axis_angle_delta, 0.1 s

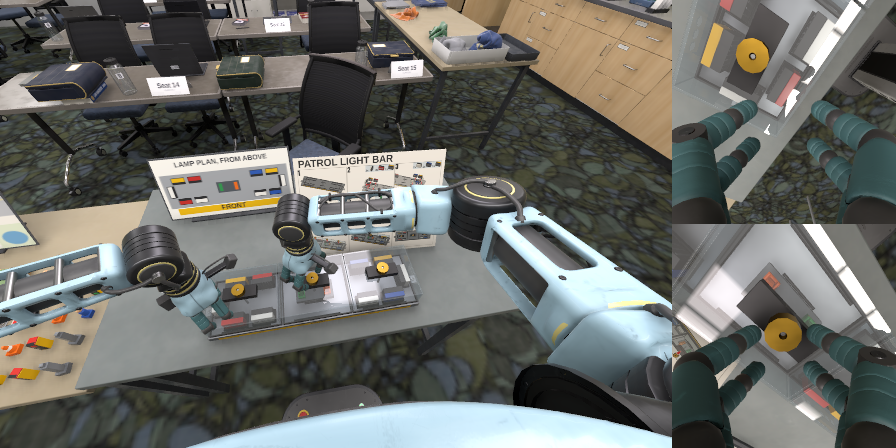R 412 23 965, 0 0 -100, -75 66 0, 36, tips 18 -26 131, 19 27 131, -19 26 131, -19 -25 131. L 343 221 1000, 0 0 -100, -85 -53 1, 43, tips 19 30 131, 19 -30 131, -19 -30 131, -19 29 131. Base. Camera 128 -9 1530, 60 -9 -79, -15 -99 0

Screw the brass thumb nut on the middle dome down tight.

right position: -1.0 0.5 -0.1; rotation: 0.00 0.00 1.00 37.0; gripper: 3.7; thumb: 0.0 0.0 0.0; index: 0.0 0.1 0.0; middle: 0.0 0.0 -0.1; ring: 0.0 0.0 0.0
left gripper: 4.4; thumb: 0.0 0.0 0.0; index: 0.0 -0.1 -0.1; middle: 0.0 0.0 0.0; ring: 0.0 0.0 0.0
base: 0.0 0.0 0.0
